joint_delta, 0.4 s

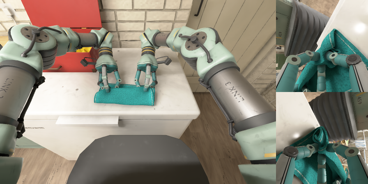R joints 100 -3 -135 41 -84 164 19, 443 -31 38, -86 8 -50, -23 82 53, 14, tips 0 -14 144, 13 10 145, -12 6 144. L joints 101 13 -126 56 -86 153 32, 439 122 38, -85 -13 -51, 18 84 -52, 12, tips 0 15 144, 10 -6 144, -12 -9 145. Torso joints 217. Base. Head 0 48. Camera 106 1 401, 66 0 -75, 0 -100 0

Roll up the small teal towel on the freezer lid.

R507499490503517489505519t500491503i508502502m492506503 L503500499500499503498524t500512503i510494503m489496503
